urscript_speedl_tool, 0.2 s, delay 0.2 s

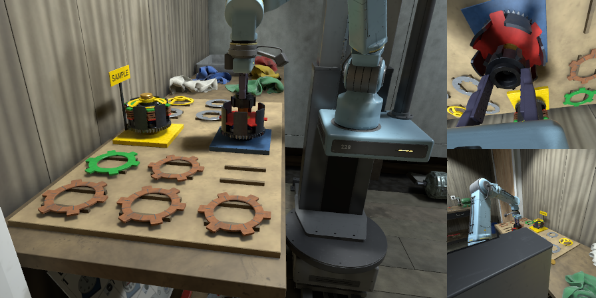R 47 193 769, 0 100 -1, -16 -1 -99, 39. Base. Camera 343, 0 41 91, 100 0 0

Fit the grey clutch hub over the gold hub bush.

speedl(in_tool([0.001, 0.000, 0.064, 0.00, 0.00, 0.00]), a=5)
rq_move(255)
set_base([0.000, 0.000, 0.00])
